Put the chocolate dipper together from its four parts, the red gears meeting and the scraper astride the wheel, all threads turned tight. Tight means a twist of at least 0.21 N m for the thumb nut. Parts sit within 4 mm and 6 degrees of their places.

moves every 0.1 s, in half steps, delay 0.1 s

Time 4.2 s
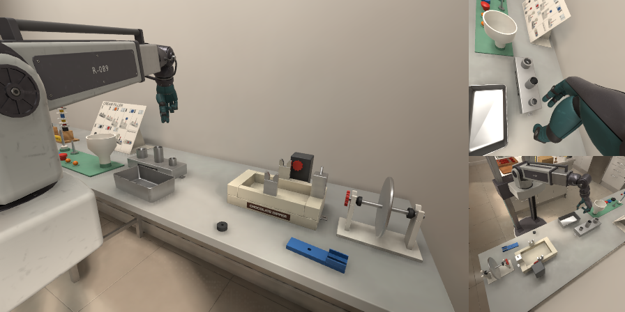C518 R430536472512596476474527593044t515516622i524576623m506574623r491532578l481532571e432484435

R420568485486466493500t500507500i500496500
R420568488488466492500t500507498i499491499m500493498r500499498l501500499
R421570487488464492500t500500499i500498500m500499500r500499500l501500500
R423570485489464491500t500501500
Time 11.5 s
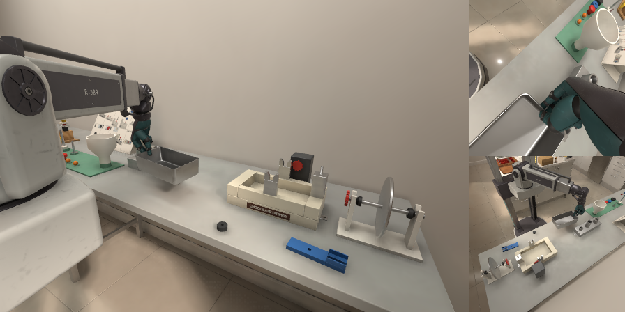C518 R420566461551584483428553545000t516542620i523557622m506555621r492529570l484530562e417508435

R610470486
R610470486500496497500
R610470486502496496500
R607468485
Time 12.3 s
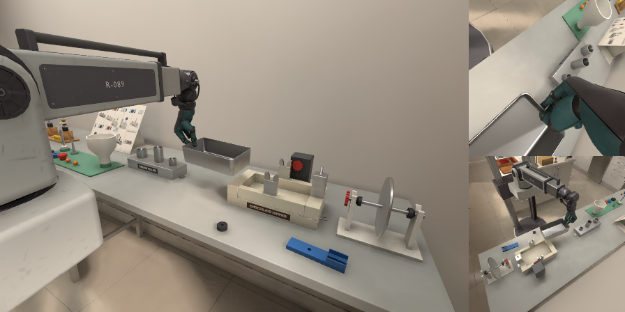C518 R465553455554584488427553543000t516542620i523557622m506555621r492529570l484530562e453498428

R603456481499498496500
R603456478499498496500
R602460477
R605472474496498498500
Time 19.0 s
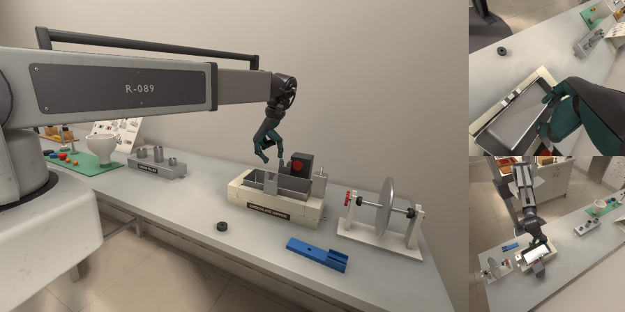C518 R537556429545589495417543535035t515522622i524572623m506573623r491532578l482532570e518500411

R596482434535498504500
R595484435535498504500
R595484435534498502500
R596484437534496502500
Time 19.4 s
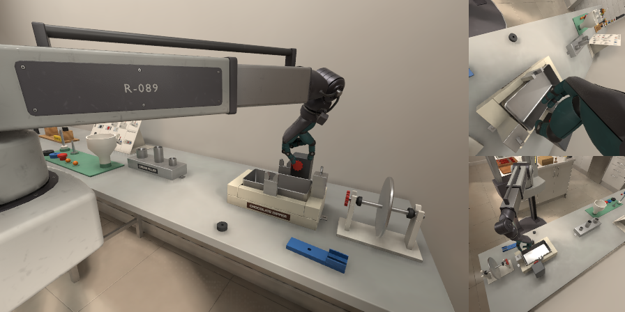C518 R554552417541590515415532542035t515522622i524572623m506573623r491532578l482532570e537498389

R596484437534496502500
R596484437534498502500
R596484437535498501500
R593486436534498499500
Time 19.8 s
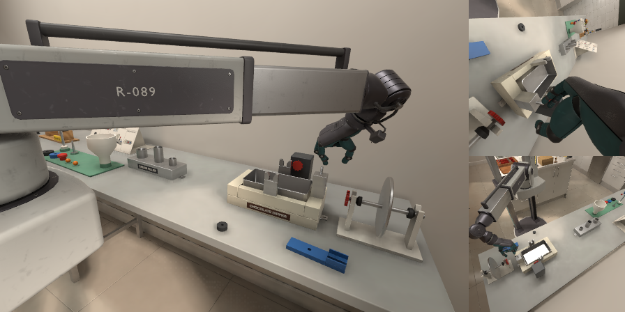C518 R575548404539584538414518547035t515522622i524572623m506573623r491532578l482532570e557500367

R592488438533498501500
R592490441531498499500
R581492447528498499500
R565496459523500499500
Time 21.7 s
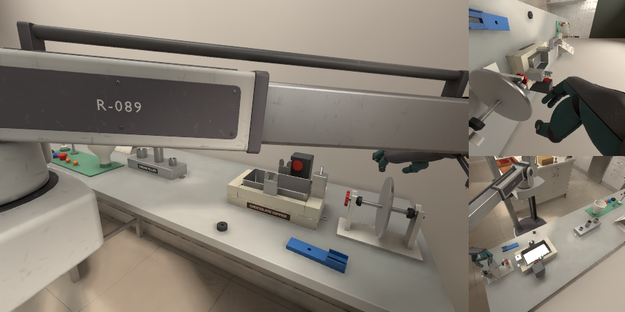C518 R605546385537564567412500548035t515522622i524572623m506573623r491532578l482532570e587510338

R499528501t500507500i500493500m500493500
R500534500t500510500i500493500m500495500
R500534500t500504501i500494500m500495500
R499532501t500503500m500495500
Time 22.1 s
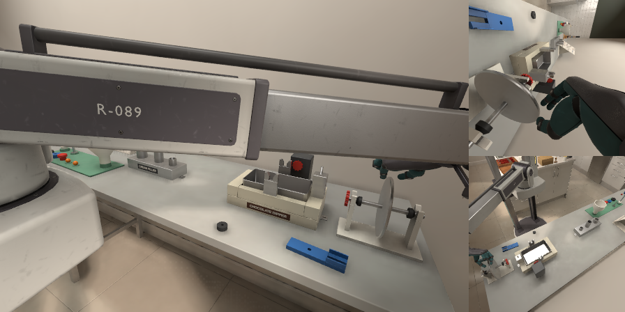C518 R605552385537564567412500548021t515530622i524565623m506567623r491532578l482532570e587514337

R499528501i500497499m500498499
R499522501500500500500t501512496i499493499m500494498r500499497l501500499
R500514503t499502500i500499500m500499500r500500499l500500501
R500506503t500507498i500498500m500496499r500499498l501500500
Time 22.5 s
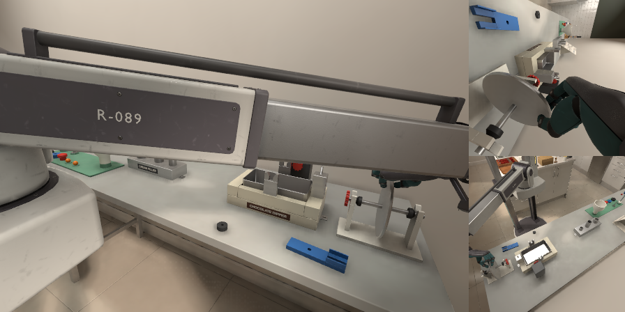C518 R605557385537564568412500548010t516536620i523559622m506562622r492531578l482532570e587520337

Rt501514494i499494498m500492497r500499496l501500497
Rt500497501i500502500m500501500r500500501l500501501
Rm500503502r500500501
Rt500499501m500502501
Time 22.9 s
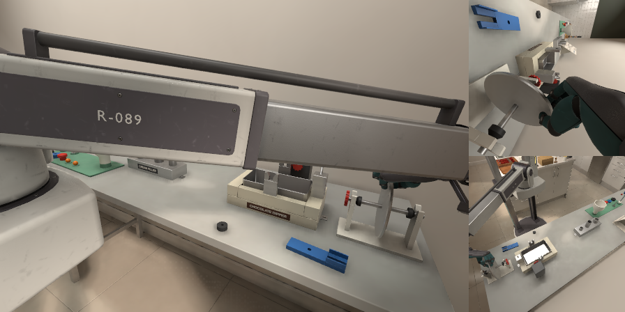C518 R605558385537564568412500548007t516537620i523560622m506560621r492531577l482532569e587521337

Rt501513495i499495499m500494498r500499497l501500499
Rt503525488i498488497m499487494r500499496l501499496
Rt499497502i501501501m500499501r500501500l500500501
Rt500501500i501502500m500499500r500501501l500500502
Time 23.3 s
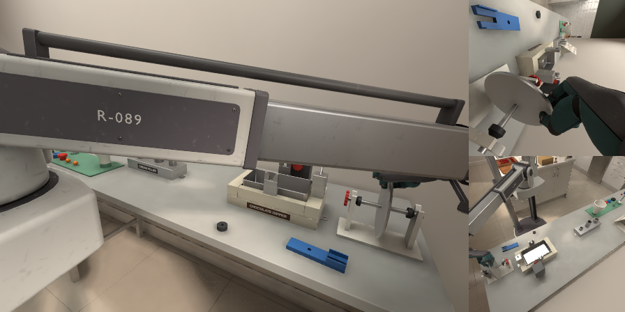C518 R605558385537564568412500548003t516540620i523558622m506558621r492530576l482532568e587521337

Rt501513495i500496499m500494497r500500498l501500500
Rt504525487i498489497m499488494r500499496l502499496
Rt504525486i498489496m499487493
Rt504525486i498488496m499486493r500499496l502499496
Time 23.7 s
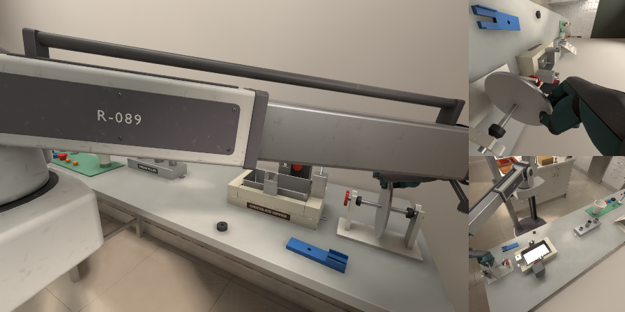C518 R605558385537564568412500548003t516541620i523558622m506558622r492531575l483531567e587521337

Rt503525487i498488496m499485493r500499496l501500496
Rr500499496l501499496
Rr500499496l501500496
Rr500499496l501500497
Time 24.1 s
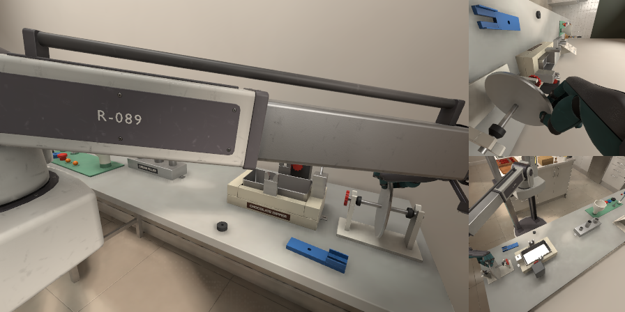C518 R605558385537564568412500548002t515541620i523558622m504558622r492529571l483530562e587521337

Rr500499496l501499503
Rl501499503
Rl501499504
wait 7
R499470501
R497442503500502500500
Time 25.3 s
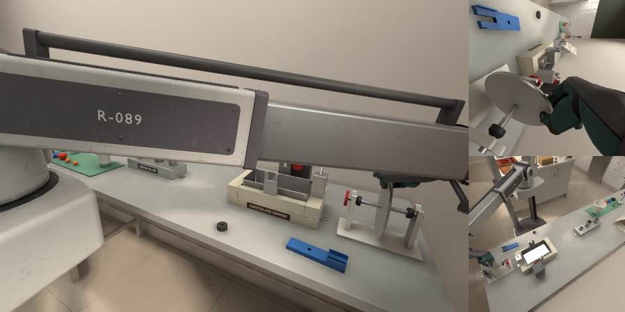C518 R605558385537564568412500548002t515541620i522558622m504558622r492529569l483529562e587521337

R494424505500514500500
R487422509500526500500
R474418515500534500500
R463418525500538500500
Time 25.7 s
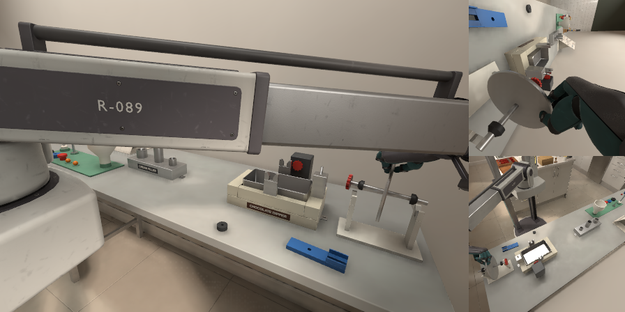C518 R604545386543564564417500556002t516541620i523559622m504558622r492528569l483529562e582509337

R451422535500538500500
R442428540501538499500
R435432547501538499500
R429436549500540500500
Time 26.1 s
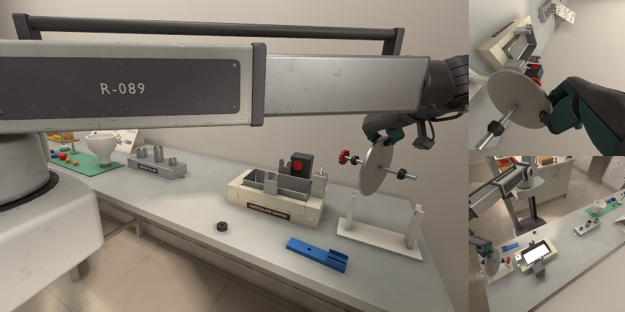C518 R595529391559564549436501576002t516541620i523559622m504558622r492528569l483529562e561495343

R423444555500540500500
R419452556501538499500
R417462557501538499500
R417472557500538500500
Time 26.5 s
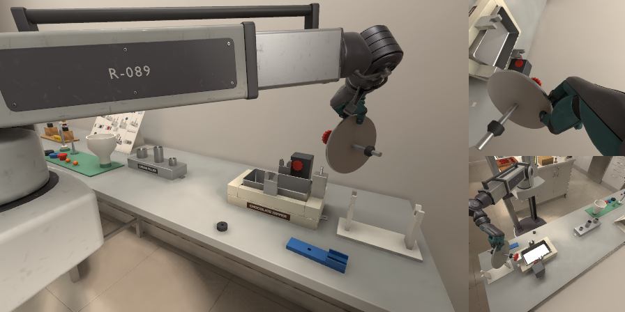C518 R580517401571564530460501592002t516541620i523559622m504557622r492528569l483529562e534486354

R418486559500538500500
R421500559501538501500
R423514558501540501500
R426526555500540500500
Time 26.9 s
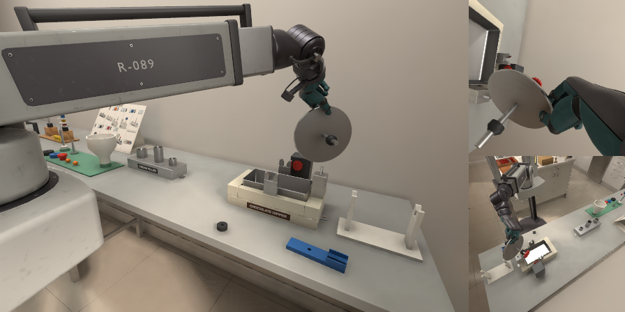C518 R563515412576564509488501599002t516541620i523559622m504557622r492528569l483529562e510484369

R433536551500538500500
R437544550500540500500
R445550546500540500500
R455554540500538500500
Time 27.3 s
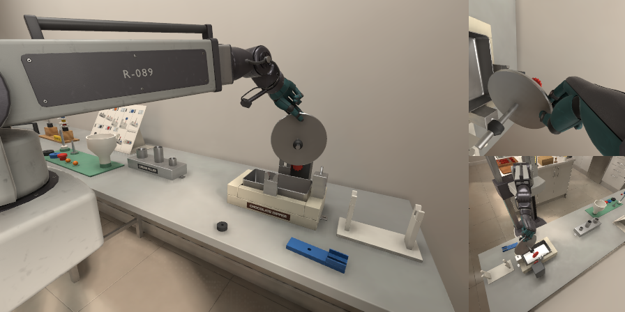C518 R549522423575565487517500599002t516541620i523559622m504557622r492528569l483529562e490490384

R466550530501536499500
R479544521501532499500
R488538513500524500500
R495528507500516500500
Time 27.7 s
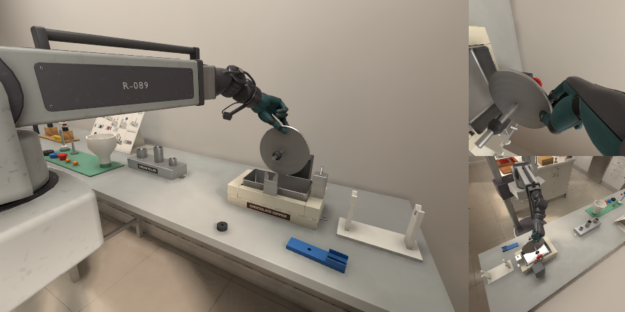C518 R541533429570564469541500591002t516541620i523559622m504557622r492528569l483529562e481499398

R499514501500510500500
hold
R500496500500500500500
hold
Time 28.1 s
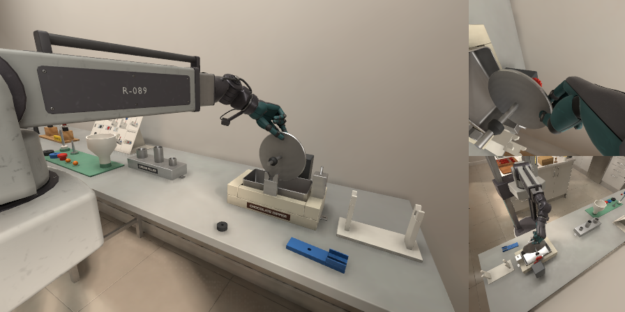C518 R540538429567564463549500587002t516541620i523559622m504557622r492528569l483529562e480503402

R499500501500498500500
R499510501500490500500
R497522503499482501500
R499530501499480501500
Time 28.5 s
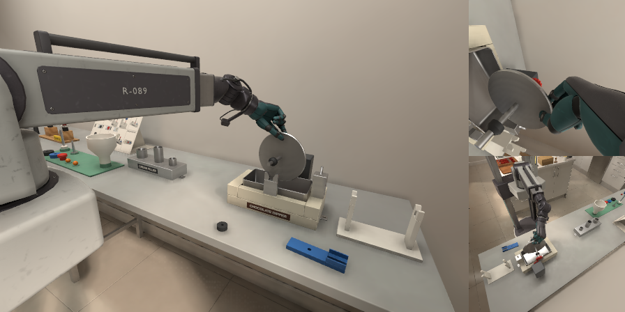C518 R540539429568564465546500589002t516541620i523559622m504557622r492528569l483529562e480503401

R499534501499484501500
R499534501501490501500
R499532501
R500528500
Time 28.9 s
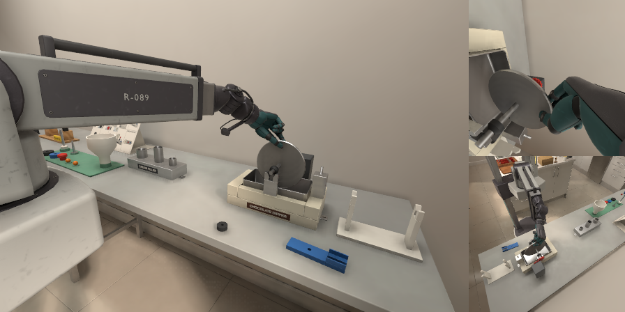C518 R540546430571565472535501594002t516541620i523559622m504557622r492528569l483529562e481509397

R499520501500500500500
R500516503
R501508501
hold
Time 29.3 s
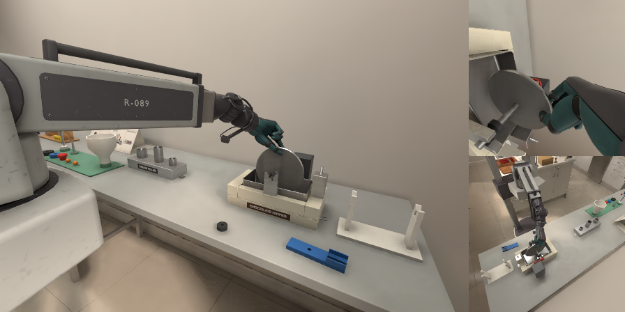C518 R539551430571565473535501594002t516541620i523559622m504557622r492528569l483529562e481513397

hold
R501504501t501513494i499494498m501493496r500500499l500500501
R501502501t501500500i501500500m501500500r500500499l501500500
Rt500499500i500501500m500501500r499500500l501500500
Rr499500500l501500500
Rt500499500i499501500m499500500r499500500
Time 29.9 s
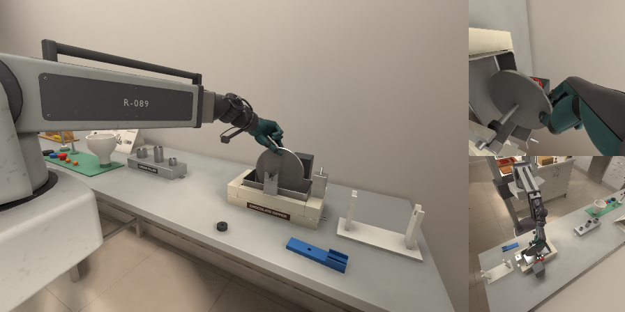C518 R539551430571565473535501594006t516539621i523561622m504559622r492528569l483529562e481513397

R501498501i500501500m499501500r500500499
R501492501t500495500i500505500m499505500r501500500
R501484501t500487500i501510500m501510500r500501503l500502504
R500476500t499488501m502508501r499502505l500501504
R500474500i501505500m503505500r499502505l499503506
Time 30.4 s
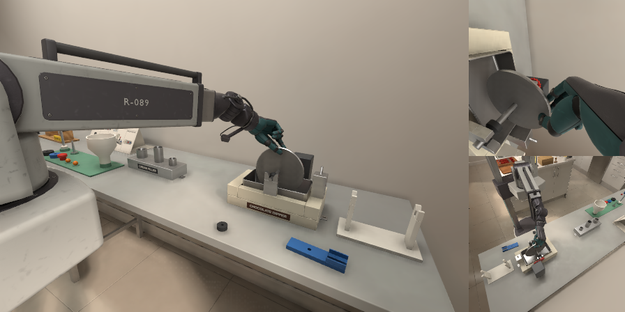C518 R539549430571565473535501594016t516534621i523566622m503564622r493529570l483529563e481512397

R501482501t500497501r499502504
Ri500499501m501501500r499501503l500502504
Ri500498500r500500502
Ri500498500r500500502l501501502
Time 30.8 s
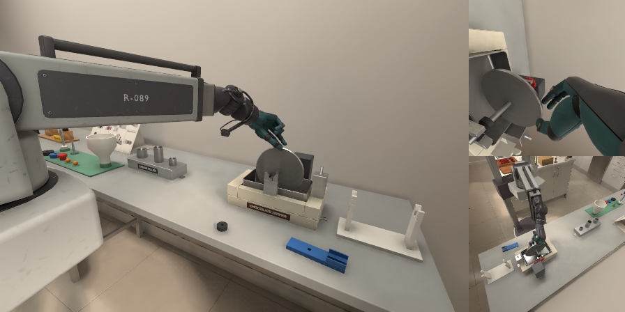C518 R539546430571565473535501594029t515526622i523571623m506569623r491531576l482531568e481509397

hold
Rl500501501
R501500499
R503502497
hold
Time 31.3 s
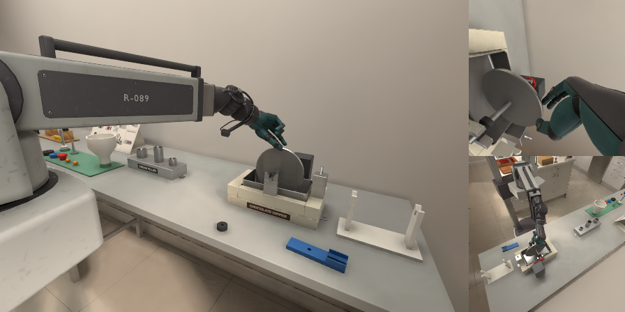C518 R539546430571565473535501594028t515526622i523569623m506569623r491531578l482532570e481509397

hold
R501500501
hold
R501496501500504500500t500496500i500505500m500504500
R501492501500510503500t500493500i500508500m500508500
R503490503501518504500t500490500i500511500m500510500
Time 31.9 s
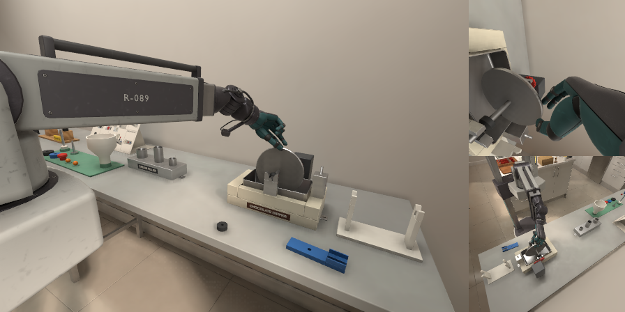C518 R540545429571565472537501593032t515524622i523571623m506571623r491531578l482532570e481509397

R505490503502528506500t500489500i500511500m500511500
R507492502504534507500t500488500i500511500m500511500
R508492501505536509500t500488500i500510500m500511500
R510494499505538509500t500488500i500511499m500511500
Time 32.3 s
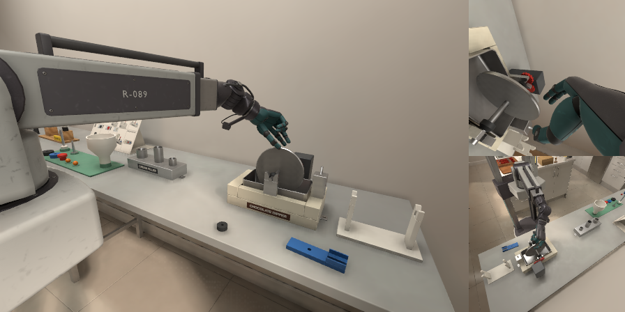C518 R540544429562568462552501585055t515513622i524583623m506583623r491531578l482532570e482506403

R509496498505538506500t500489500i500510499m500511500
R510496496505538506500
R512498495505538506500
R515498492507538505500
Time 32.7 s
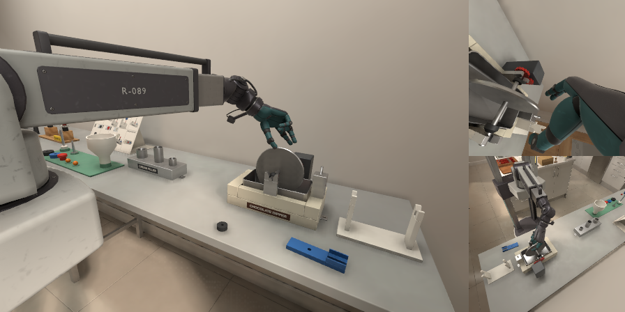C518 R542543428543574449576501565082t515499622i524596621m506597623r491531578l482532570e486503412

R515500490508538506500
R515502490508538506500
R515504487507538505500
R515504487508538503500
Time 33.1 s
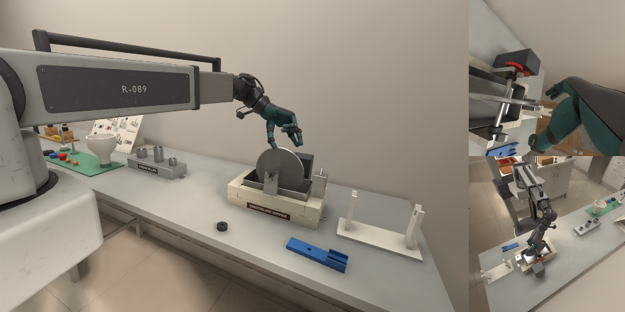C518 R544543425525579444591501542083t515498622i524596621m506597623r491531578l482532570e492502418

R515504484508538503500
R517506483508538501500
R517508480508536501500
R516510478508536501500
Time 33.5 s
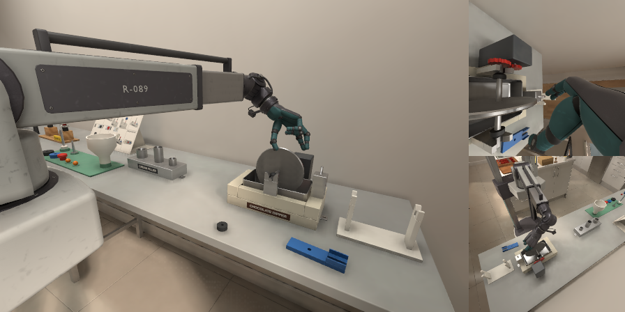C518 R546544421508583445599501515083t515498622i524596621m506597623r491531578l482532570e499501422

R516512478508538501500
R514514477508538501500
R514514474510538499500
R513516472509538498500
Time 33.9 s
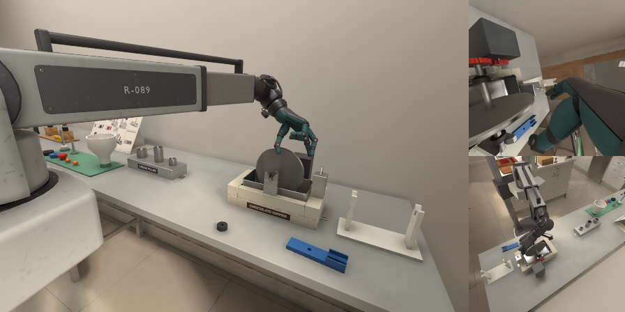C518 R549547417493587451599501488083t515498622i524596621m506597623r491531578l482532570e507502423

R512518471509538498500
R510520472509538498500
R510520469509536498500
R506516476506528498500
